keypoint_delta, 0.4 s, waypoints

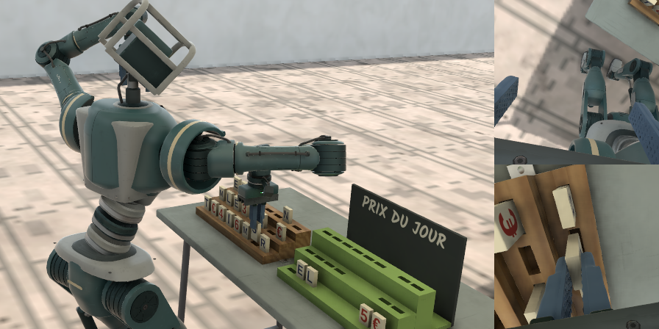R 60 758 1801, -1 100 0, -86 0 -51, 11. L -327 412 2051, 0 100 1, 75 0 -66, 110. Base. Camera 846, 1 31 95, 100 -4 0

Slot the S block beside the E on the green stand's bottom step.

R514440476492500494510500505 L501500501499500497499501497 B500500500
